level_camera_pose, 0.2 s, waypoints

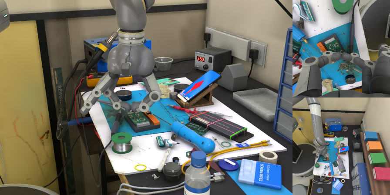R -44 343 768, -4 100 1, -99 -4 14, 0, tips 0 -12 157, 30 114 166, 0 10 160, -30 113 165. Base. Camera 381, -1 37 93, 100 1 0
R489586442496600501401496514000t500500500i500500500m500500500r500500500 B500500500

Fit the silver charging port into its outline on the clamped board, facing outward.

R488586442496600500401496488000m500497498
